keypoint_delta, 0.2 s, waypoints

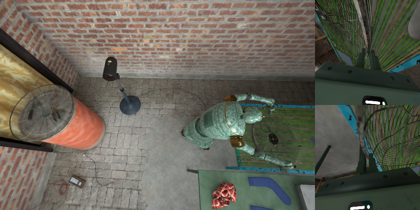R 1327 1770 -13, 36 93 -11, 25 2 97, 9. L 1419 1774 638, 38 80 -46, 7 47 88, 15. Base. Camera 2359, -4 91 40, 100 4 0

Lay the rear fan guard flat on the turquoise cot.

R503509498508499508503498490 L501510500505490485506504510 B500500500
